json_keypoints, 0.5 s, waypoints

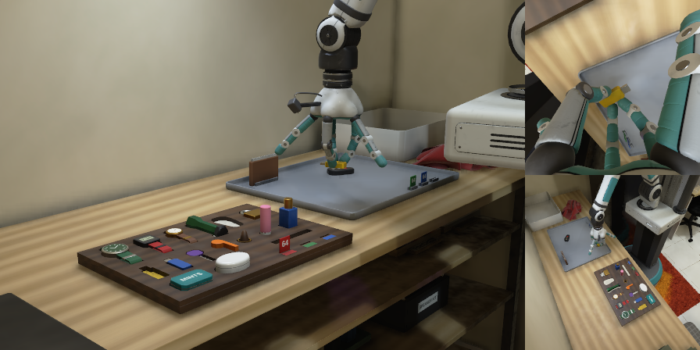R 459 -38 890, 0 -1 -100, 7 -100 1, 18, tips 0 -17 147, 113 -36 129, 9 14 148, -10 14 147, -111 -36 131. Base. Camera -108 1140 1179, 52 -82 -24, -85 -53 -1
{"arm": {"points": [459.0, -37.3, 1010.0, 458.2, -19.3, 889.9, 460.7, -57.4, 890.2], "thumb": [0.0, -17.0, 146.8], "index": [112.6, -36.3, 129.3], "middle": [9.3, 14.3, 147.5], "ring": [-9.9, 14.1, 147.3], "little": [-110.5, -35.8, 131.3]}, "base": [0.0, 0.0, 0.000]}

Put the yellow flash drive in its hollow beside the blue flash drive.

{"arm": {"points": [482.1, 158.0, 1008.3, 482.2, 169.3, 888.3, 481.3, 146.2, 888.3], "thumb": [0.0, -6.5, 141.1], "index": [112.9, -36.3, 129.0], "middle": [6.0, 6.1, 143.4], "ring": [-6.9, 6.8, 143.4], "little": [-114.6, -36.7, 127.2]}}
